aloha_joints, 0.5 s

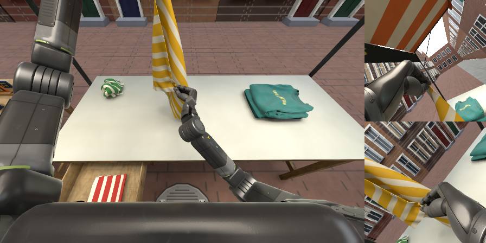R joints 18 5 -44 116 -42 -57 135, 504 23 1092, 74 67 -5, 68 -74 0, 0, tips 13 39 125, 22 49 125, 2 48 126, -13 47 122, -28 49 109. L joints 87 23 -37 54 133 -69 -52, 568 71 1411, 8 -86 -50, -5 50 -86, 0, tips 11 -42 124, 21 -46 124, 2 -49 127, -13 -47 122, -27 -49 109. Torso joints 363. Base. Head 0 54. Camera 68 1 1446, 58 0 -81, 0 -100 0
[1.526, 0.408, -0.644, 0.944, 2.325, -1.207, -0.910, 0.00, 0.011, -0.042, 0.124, 0.021, -0.046, 0.124, 0.002, -0.049, 0.127, -0.013, -0.047, 0.122, -0.027, -0.049, 0.109, 0.310, 0.085, -0.768, 2.018, -0.730, -0.998, 2.353, 0.00, 0.013, 0.039, 0.125, 0.022, 0.049, 0.125, 0.002, 0.048, 0.126, -0.013, 0.047, 0.122, -0.028, 0.049, 0.109, 0.363, 0.000, 0.000, 0.000, 0.001, 0.942]

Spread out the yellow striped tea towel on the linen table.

[1.527, 0.408, -0.643, 0.943, 2.326, -1.208, -0.910, 0.00, 0.019, -0.072, 0.109, 0.019, -0.031, 0.117, 0.005, -0.037, 0.120, -0.013, -0.047, 0.122, -0.028, -0.049, 0.109, 0.335, 0.221, -0.770, 2.160, -0.633, -1.084, 2.355, 0.00, 0.019, 0.073, 0.109, 0.019, 0.030, 0.117, 0.005, 0.038, 0.120, -0.013, 0.047, 0.122, -0.028, 0.050, 0.109, 0.363, 0.000, 0.000, 0.000, -0.001, 0.941]
